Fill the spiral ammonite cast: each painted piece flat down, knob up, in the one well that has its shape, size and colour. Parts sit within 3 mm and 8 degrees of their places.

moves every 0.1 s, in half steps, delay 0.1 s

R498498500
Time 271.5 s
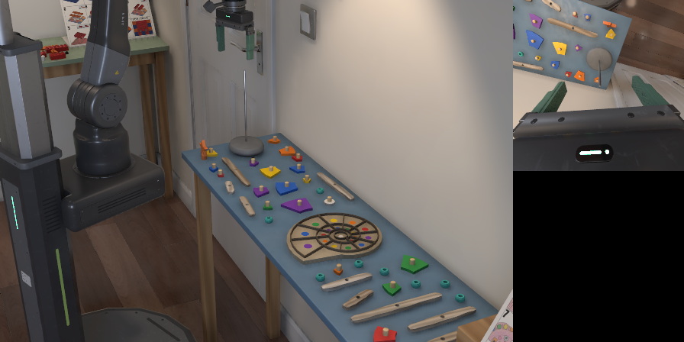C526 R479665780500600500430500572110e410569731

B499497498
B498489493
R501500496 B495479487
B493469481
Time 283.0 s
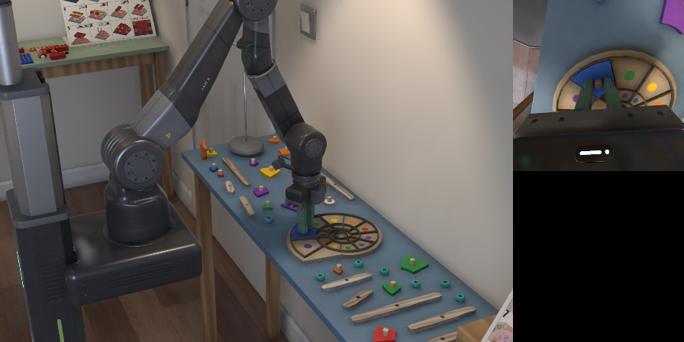C526 R523738653500600500560500580019e491593656

R497462504
R497458520500496500500
R498466544500488500507
R495476576500482500500
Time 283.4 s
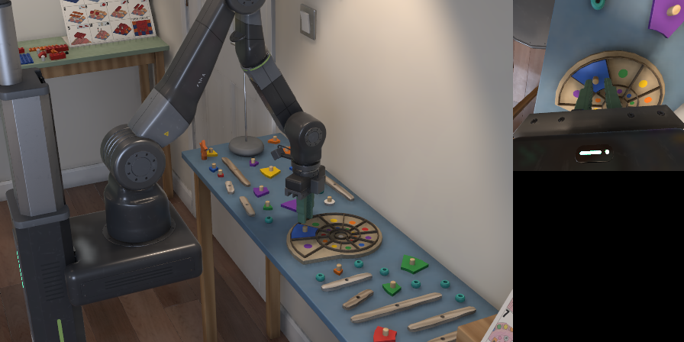C526 R523731656500600500558500581019e486589655

R494484598500476500500
R494496608500470500500
R494506606500466500500
R495512592500468500500
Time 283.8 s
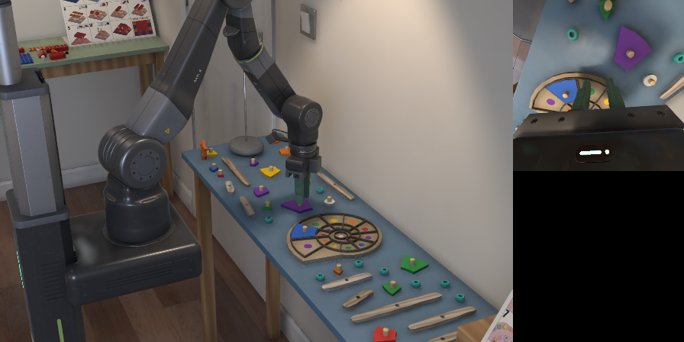C526 R522729678500600500541500591026e480589665

R495514572502474500500
R495518546502482500500
R498516528502488500500
R498508512
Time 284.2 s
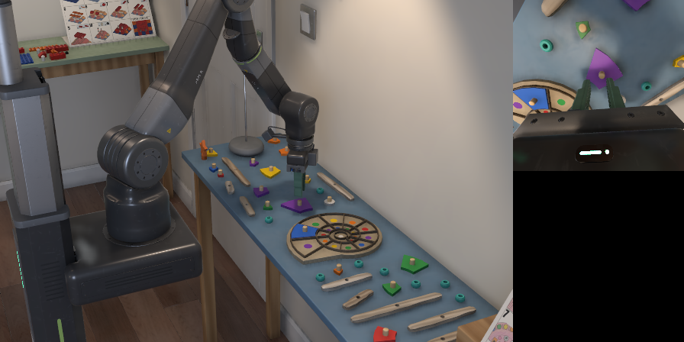C526 R522733692500600500524500597026e479593674

hold
R498500498
hold
hold
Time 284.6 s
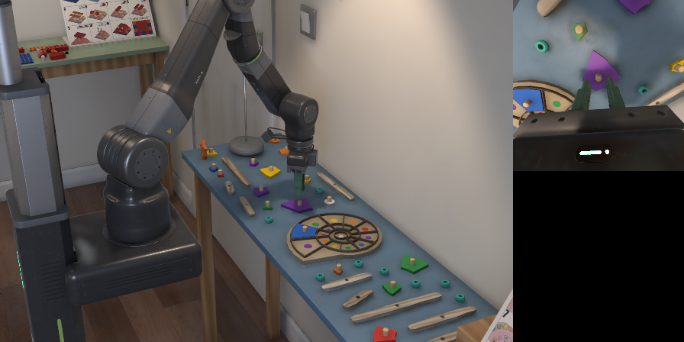C526 R522734693500600500523500597026e479594676

hold
R500510498
R500522498
R500528498
R500526500
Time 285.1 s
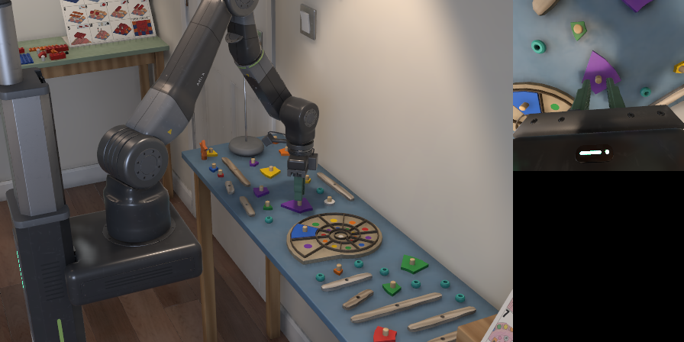C526 R522737693500600500523500597026e481596677

R500520498
R500512498
R498504498
hold
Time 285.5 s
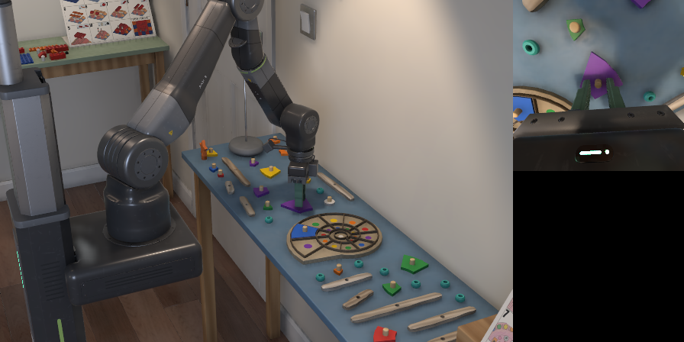C526 R522741693500600500523500597026e483599679

R498498500500498500474
hold
hold
hold
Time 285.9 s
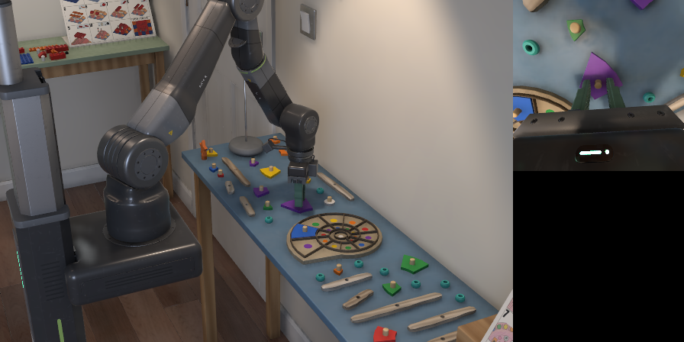C526 R522741693500600500522500598019e483599679

hold
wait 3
R498484498
R499466496
R500456486500490500500
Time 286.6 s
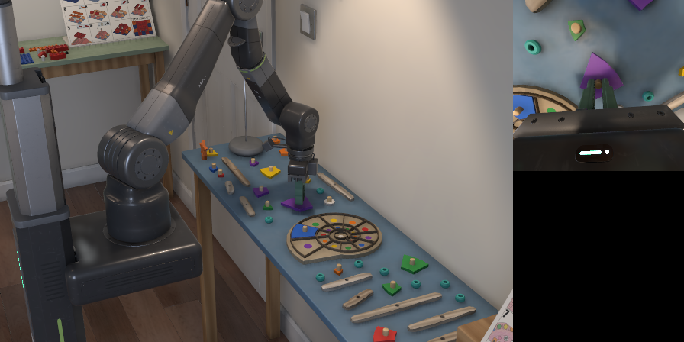C526 R522739693500600500522500598011e483599679

R500454470500476500500
R502458444500462500500
R502464419500452500500
R502474405500438500500
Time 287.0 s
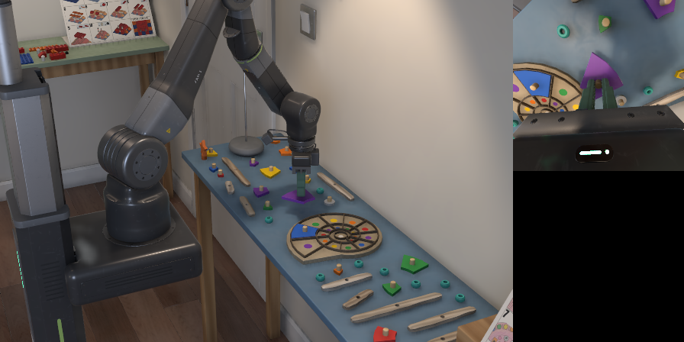C526 R522730684500600500500500600011e479591671

R502484401498426500500
R504492402498422500500
R504498404498422500500
R502504401498422500500
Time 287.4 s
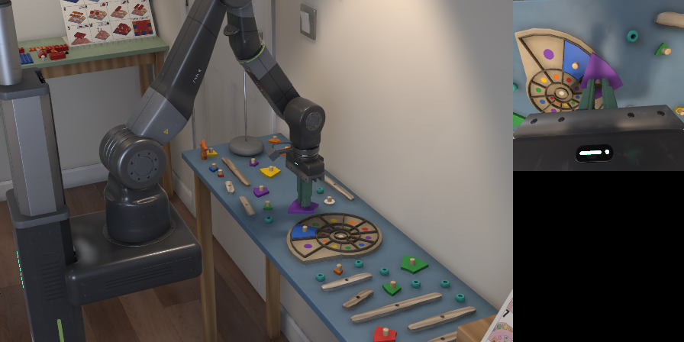C526 R523727663500600500448500585011e480586658

R502510405500422500500
R502514419500432500500
R501516436498446498500
R500516456498462498500
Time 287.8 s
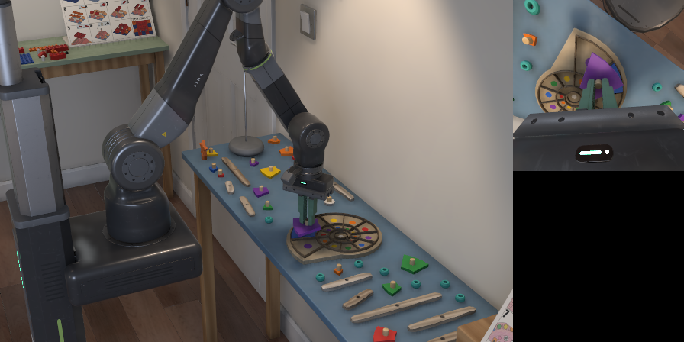C526 R524729644500600501412499547011e485586648

R498514473498474500500
R498508488500486500500
R498502498500496500500
hold
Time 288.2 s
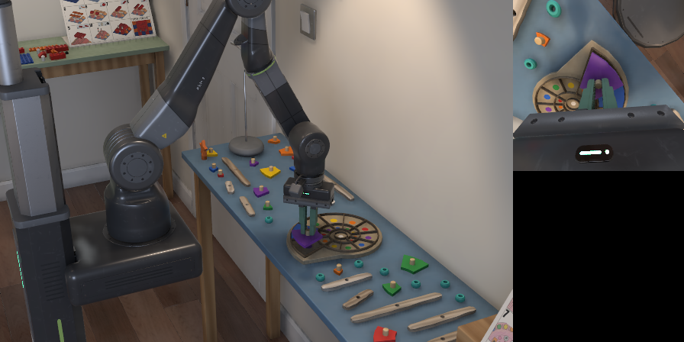C526 R524732639500600500405500531011e489588645

hold
R498500500
R498504500
R498508500
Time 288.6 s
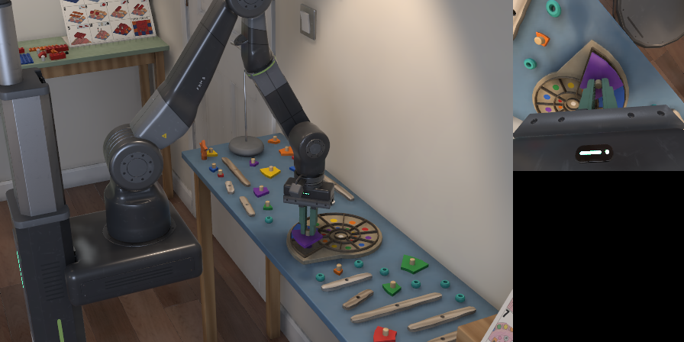C526 R524732639500600500405500532011e489588645

R498510500
R498510500
R498508500
R498508500
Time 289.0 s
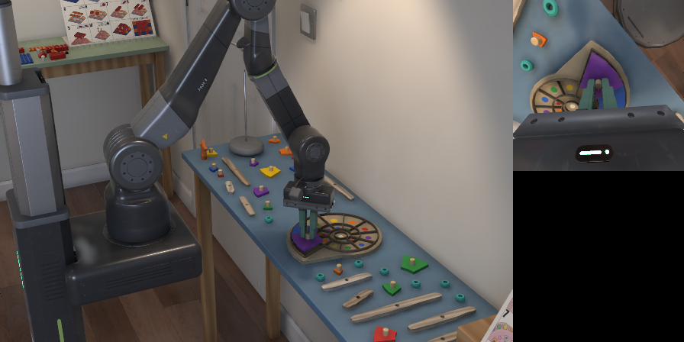C526 R524735639500600500405500532011e491590646

R498510500
R498510500
R498510500
R498508500500500500510
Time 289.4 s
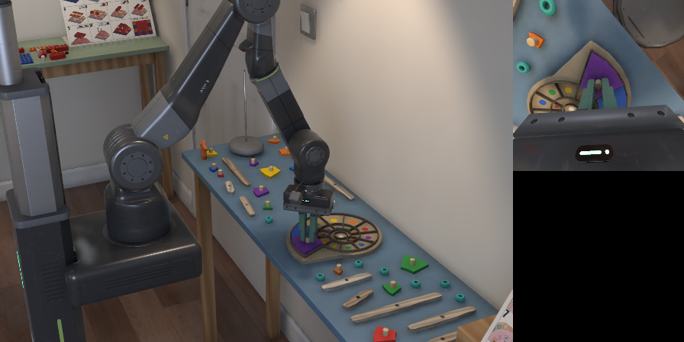C526 R524737639500600500405500532011e493591646

R498504500500500500508
hold
R498500500
hold
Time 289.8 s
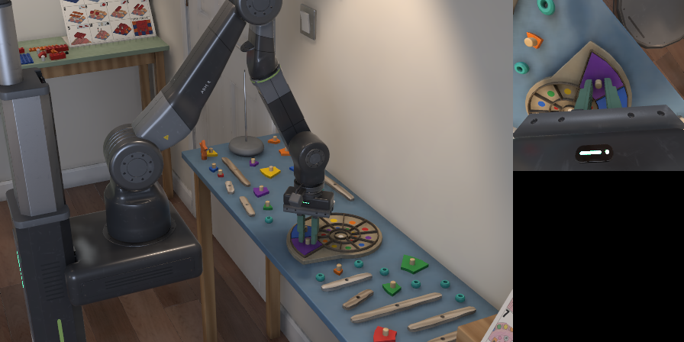C526 R524738639500600500405500532019e494592647

hold
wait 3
R498480500
R502462498500502500500
R524456491500508498500
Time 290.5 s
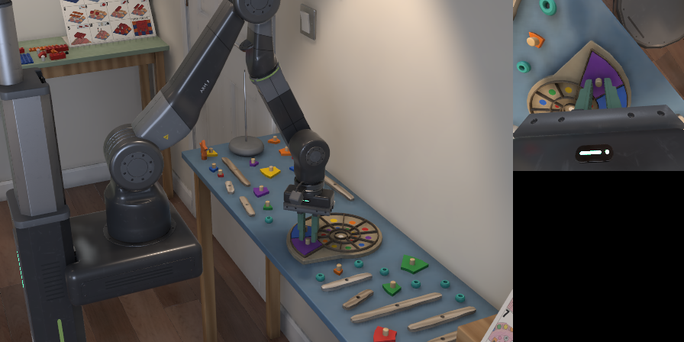C526 R524735639500600500405500532019e493591646

R551460483500516500507
R585468470502528500500
R611480462502538498500
R622490457507546495500
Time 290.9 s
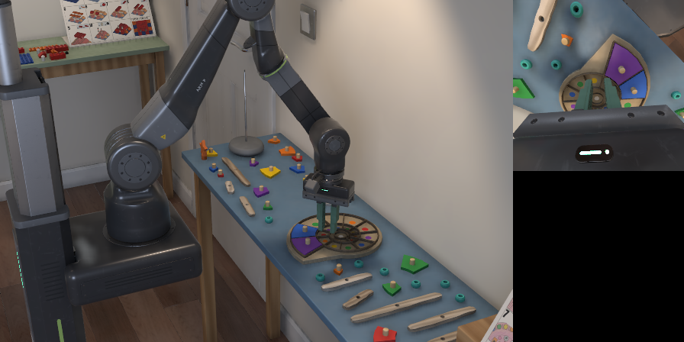C526 R538728634500600501412500547019e491589641

R623496460509554493500
R623504460509558491500
R619510461508556489500
R602516465505548491500
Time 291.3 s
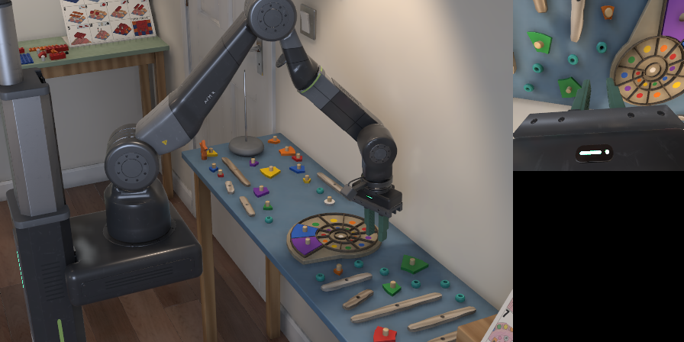C526 R566728625506600506438499578026e502597633

R581520473503540494500
R553520482500530498500
R532518491498518498500
R515510496498508498500
